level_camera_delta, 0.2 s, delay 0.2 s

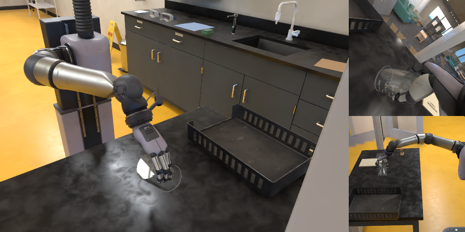R -27 436 501, 2 100 2, 60 0 -80, 62, tips 13 5 105, 17 80 107, 3 79 105, -10 79 102. Camera 533, 1 50 86, 100 -3 0

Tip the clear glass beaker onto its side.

R495508504526504464485t499523497i500493501m500491499r500495500
